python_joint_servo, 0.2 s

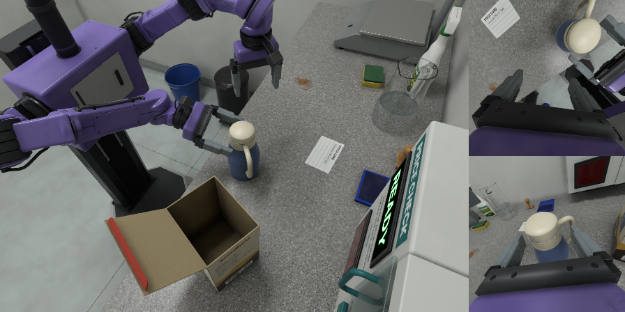R joints 129 23 58 117 16 71 96, 578 0 156, 93 21 -31, 19 -98 -8, 91. L joints 121 13 79 49 -14 -135 -141, 590 116 236, 1 0 -100, -75 -66 0, 91. Torso joints 687. Camera 838 -411 718, -32 51 -80, 88 47 -6
right.servo_j([2.257, 0.402, 1.021, 2.049, 0.275, 1.233, 1.672])
right.gripper.move(0.091)
left.servo_j([2.111, 0.232, 1.378, 0.861, -0.246, -2.364, -2.467])
left.gripper.move(0.091)
torso.move(0.687)

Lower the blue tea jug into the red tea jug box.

right.servo_j([2.287, 0.314, 1.160, 1.752, 0.937, 1.267, 1.309])
right.gripper.move(0.087)
left.servo_j([2.160, 0.421, 1.333, 0.999, -0.234, -2.377, -2.320])
left.gripper.move(0.094)
